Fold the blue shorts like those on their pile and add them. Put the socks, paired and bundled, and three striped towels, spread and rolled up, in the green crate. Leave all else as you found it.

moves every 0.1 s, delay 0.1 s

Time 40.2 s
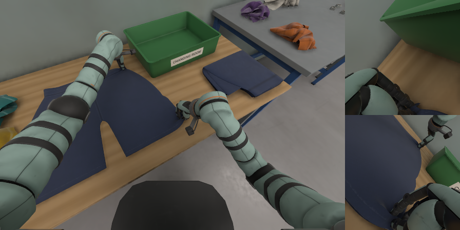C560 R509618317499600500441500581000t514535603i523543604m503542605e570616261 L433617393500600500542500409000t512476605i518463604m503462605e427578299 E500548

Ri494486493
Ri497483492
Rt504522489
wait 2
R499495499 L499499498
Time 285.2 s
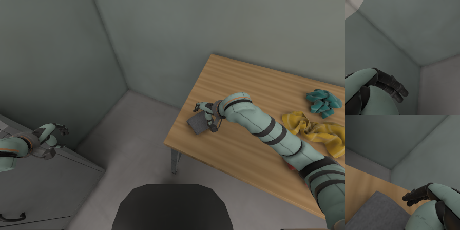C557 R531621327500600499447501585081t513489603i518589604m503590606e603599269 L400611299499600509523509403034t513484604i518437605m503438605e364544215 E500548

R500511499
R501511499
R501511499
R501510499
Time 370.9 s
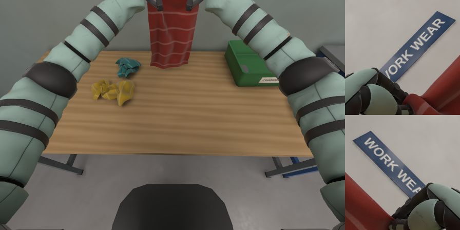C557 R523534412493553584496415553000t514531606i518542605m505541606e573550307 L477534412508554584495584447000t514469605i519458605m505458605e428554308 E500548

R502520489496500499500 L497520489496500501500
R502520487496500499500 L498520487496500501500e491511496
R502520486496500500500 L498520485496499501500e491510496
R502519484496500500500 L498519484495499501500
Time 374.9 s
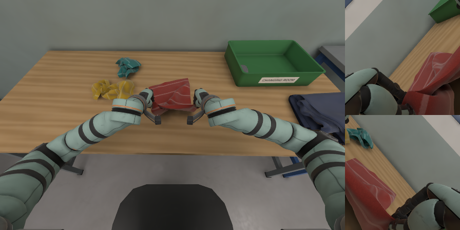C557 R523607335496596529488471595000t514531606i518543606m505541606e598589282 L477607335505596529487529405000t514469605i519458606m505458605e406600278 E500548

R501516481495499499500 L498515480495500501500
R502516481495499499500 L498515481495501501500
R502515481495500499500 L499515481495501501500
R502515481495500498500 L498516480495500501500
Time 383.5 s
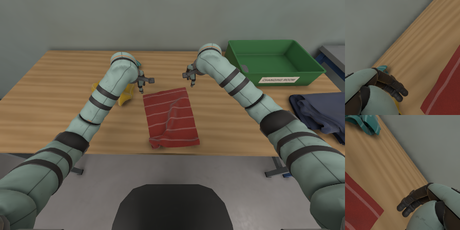C557 R519609371500600500478501598036t513515604i518563605m504564605e575584297 L464609361500600500506500400036t513484605i518436606m504436605e421597287 E500548

R489520512501497500500 L503520506500491500500
R492523508501497500500 L502523504501491500500
R495525503 L501525501
R499525500501499500500 L500525499500498500500
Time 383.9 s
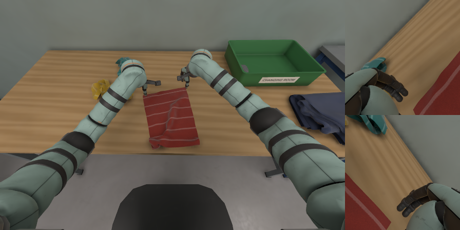C557 R514618377500600499474501597036t513515604i518563605m504564605e568584299 L465619364500600500519500402036t513484605i518436606m504436605e425599287 E500548

R500520499 L500520499
R500514498 L501513499
R501506498 L500506499
hold
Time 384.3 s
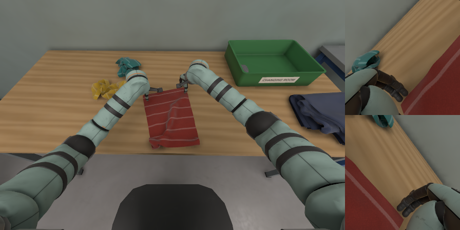C557 R513628377500600500473500596036t513515604i518563605m504564605e567587297 L466628365500600500521500402036t513484605i518436606m504436605e424601285 E500548

hold
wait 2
R500499499 L500499499
R499502499 L500501499
R499504499 L500503499
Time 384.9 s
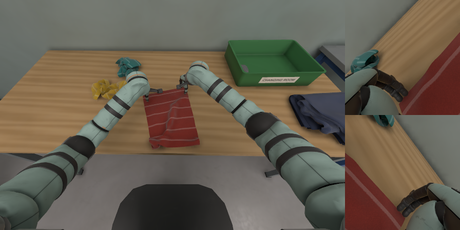C557 R514629377500600500473500596036t513515604i518563605m504564605e567587297 L465629365500600500520500402036t513484605i518436606m504436605e424601284 E500548

R499503498500499501500 L500503498
R499502498 L500501498
R500500499500500500500 L500500499
R500499499
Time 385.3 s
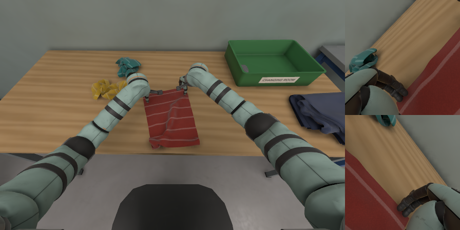C557 R513631377499600500472500596036t513515604i518563605m504564605e567588296 L465630364500600500520500402036t513484605i518436606m504436605e424602284 E500548

R499499499 L500499499
R500500499 L500500499
R500500499 Li500501499
R500501499
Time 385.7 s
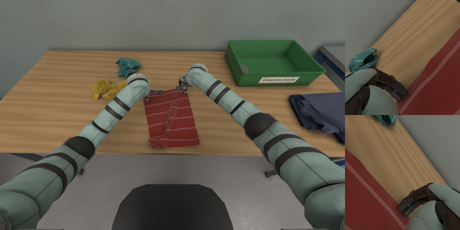C557 R513631377500600500472500596036t513515604i518563605m504564605e566588297 L465631365500600500520500402036t513484605i518436606m504436605e424602284 E500548

Lt500501499
hold
L500500500
hold
Rt500503500i500498500m500498500 L500500499t500498501i500501501m500502501
Rt500505500i500496500m500496500 Lt500496501i500503501m500504501
Li500504500
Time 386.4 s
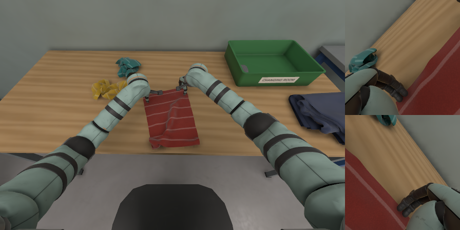C557 R513631378500600500472500596036t513515604i518563605m504563605e566588297 L465631365500600500520500402035t513485604i518437605m504437605e424602284 E500548

Ri500496500m500496500 L500501499t500495500i500505500m500505500
R500502499t500504500i500496500m500496500 Lt500494500i500506500m500505500
Rt500504500i500496500m500496500 Lm500505500
Ri500496500m500496500 Lt500494500i500505500m500505500
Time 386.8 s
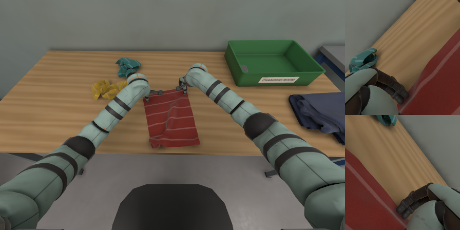C557 R513631378500600500472500596029t512518604i518559605m504559605e566588297 L465631365500600500520500402028t513482605i518441605m504441605e424602285 E500548

Rt500505500i500496500m500496500 Lt500494500i500506500m500505500
Rt500505500i500496500m500496500 Lt500494500i500506500m500505500
Rt501505500i500496500m500496500 Lt500493500i500506500m500505500
Rt501506500i500496500m500496500 Lt500493500i500506500m500505500
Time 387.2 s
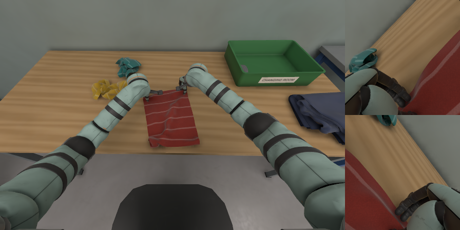C557 R513631378500600500472500596021t512520605i518554605m504554605e566588298 L465631365500600500520500402016t512476605i518448606m504448605e424602285 E500548

R501501500t501506500i500495500m500496500 Lt500493500i500506500m500505500
Rt500506500i500495500m500496500 Lt500492499i500507500m500505500
R500502500t500506499i500495500m500496500 Lt500492499i500507499m500505500
R500502499t500507499i500495500m500496500 Lt501492499i500507498m500506499
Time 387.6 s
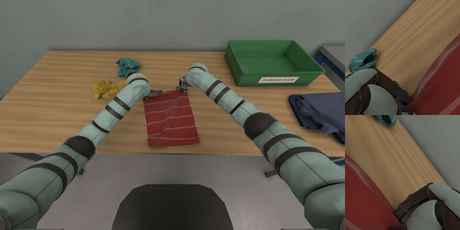C557 R513631378500600500472500596012t513525605i518549605m504549605e566588298 L465631365500600500520500402004t512470605i518455606m504454606e424602285 E500548

Ri500495500m500495500 Lt501496499i500506498m500506499
Rt500505500i500495500m500495500 L500501500t501497499i500502499m500506499
Rt500504500i500494499m500495500 Lt501490497i499506498m500502499
Rt500505500i500494498m500495500 L500501499t502479492i498512495m500504496
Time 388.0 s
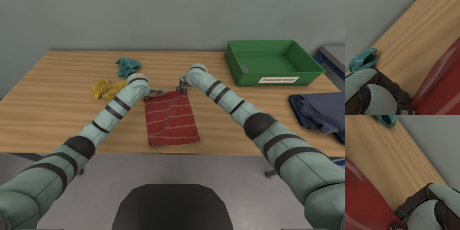C557 R513631378500600500472500596003t513530604i518545606m504545605e566588297 L465631365500600500520500402000t512469606i518457606m504458606e424602285 E500548

Rt500506500m500495500 Lt504470487i498518492m500507495
Rt501508498i499494498m500498499 Lt504468485i498519491m500509495
Rt502518493i498488495m500494497 Li499519490
Rt503528487i497481491m501491494
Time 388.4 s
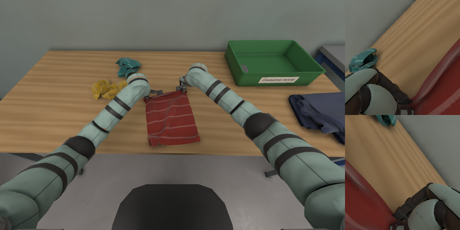C557 R513631378500600500472500596000t512531606i518542606m503541606e566588297 L465631365500600500520500402000t512468605i517458605m502459604e424602285 E500548

Rt504529485i498480489m501490494 L500502500i498519490
hold
Rt504529486
hold
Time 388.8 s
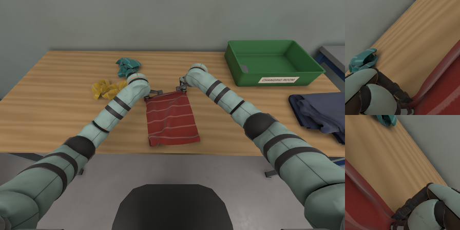C557 R513631378500600500472500596000t512532605i518541605m503540605e566588297 L465631365500600500520500402000t512467605i518457606m502460604e424602285 E500548

R500503500 L500501499
hold
hold
R501502499 L500502500
hold
hold
hold
L500501499
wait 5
R501494497501501500500 L501493500502501501500
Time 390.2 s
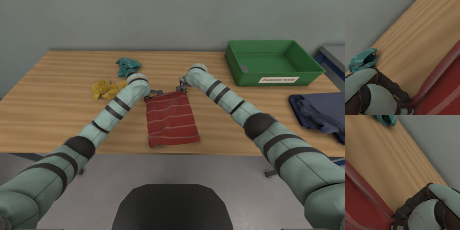C557 R513631378500600500472500596000t512532605i518541605m504540605e566588297 L465631365500600500520500402000t512467605i518457606m502460604e424602285 E500548

R502484494503503500500 L502483501503503501500
R503473490504504501500 L503472500504505501500
R503466486505505501500 L504466497505506501500
R503464483505506501500 L504464494505506501500
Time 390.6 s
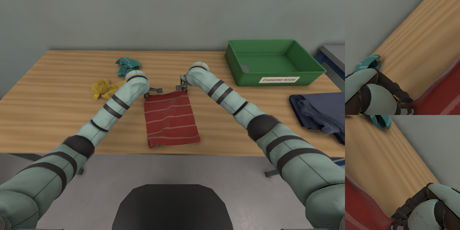C557 R514625375499600503476496597000t512532605i518541605m504540605e569589295 L466624365499600504516504401000t512466605i518457606m502460604e424601284 E500548

R504465481504506500500 L504465493505505500500
R505467480504505500500 L504467491504505500500e496494504
R506468479504505501500 L504469488504505500500e495494503
R505468478504505501500i497481490 L504469486504505500500
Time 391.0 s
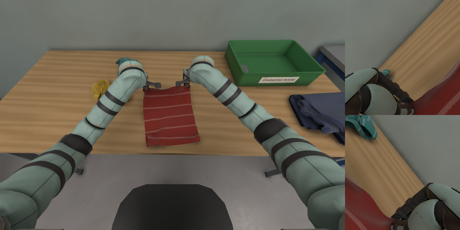C557 R515612369499599510483490598000t512532605i518541605m504540605e574590294 L468611363499599511509511401000t512466605i518457606m502460604e422599286 E500548

R505468476504505500500 L503469485504505500500
R505469476503506500500 L504470484504505501500t504470485
R505469477503506500500 L504470484504504501500
R505468478503504500500e497498503 L504469484503503500500
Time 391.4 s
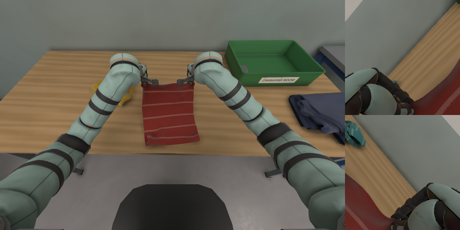C557 R517598359498598517491483598000t512532605i518541605m504540605e576592292 L469598358500599517501517401000t512466605i518457606m502460604e421598287 E500548

R504468478501503500500e495496505 L504468484
R504467479 L505468483
R505467480500501499500 L506467482
R505467480499501499500e490491508 L506467480e526493510
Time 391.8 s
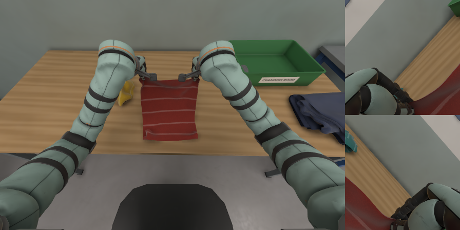C557 R520583349499598521497479598000t512532605i518541605m504540605e574591293 L471583350501598521497521402000t512466605i518457606m502460604e427597289 E500548

R504467480e502478514 L507467480e515484514
R504468481e519462517 L507468481500499500500e472456526
R503471482500501500500e531448517 L505471481e445434529
R502471481499501500500e535437513 L501472479e449424522
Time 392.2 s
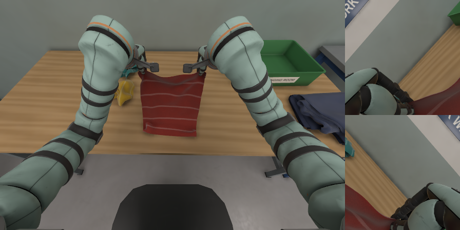C557 R522571342499598521498479598000t512532605i518541605m504540605e576582298 L474571343501598521497521402000t512466605i518457606m502460604e428588296 E500548

R503469479e532431508 L501470477498499500500e463422513
R504468476499501500500e526431501 L502469475498498500500e473424506
R503468474e519434496 L502469473e481430498
R502469474e514438491 L501469473499499499500e485435492
